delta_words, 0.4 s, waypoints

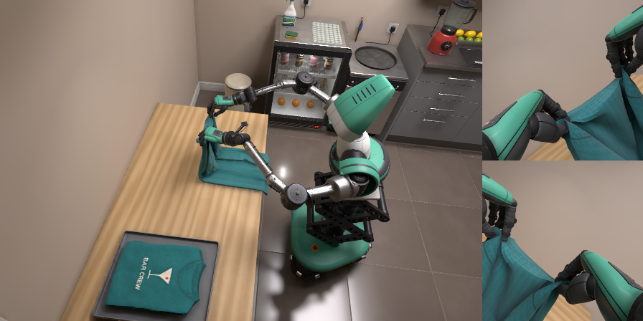R -95 1089 1256, -54 84 -11, -83 -55 -8, 0, tips 13 39 124, 22 51 126, 3 53 126, -12 47 122, -28 49 109. L -117 1094 1083, -48 84 25, 79 53 -30, 0, tips 14 -39 125, 21 -52 126, 3 -54 126, -12 -48 122, -28 -50 110. Base. Camera 1364, 4 75 66, 100 -5 0

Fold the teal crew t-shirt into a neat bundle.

R left 16 away 2 tipaway 0t508536480i496478489m502488493r500500500l500500500 L left 15 down 1 away 1 tipaway 0t506462480i498522489m501511494r500501499l500500500 B486500500
